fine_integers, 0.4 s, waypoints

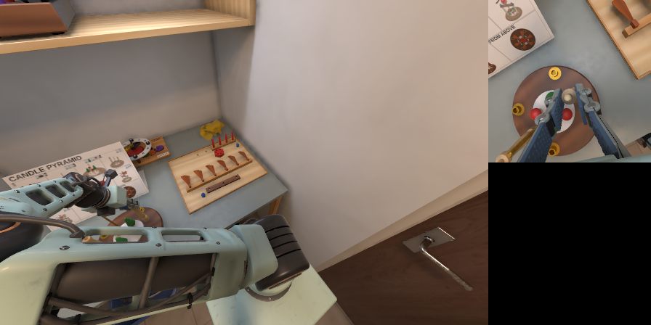R 492 316 180, 33 -9 -94, -28 -96 -1, 22. Base. Camera -13 93 789, 57 -35 -74, -53 -85 0
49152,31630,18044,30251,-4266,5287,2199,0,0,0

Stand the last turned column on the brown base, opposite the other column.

49220,31569,16973,30253,-4273,5292,1730,-11,9,-1
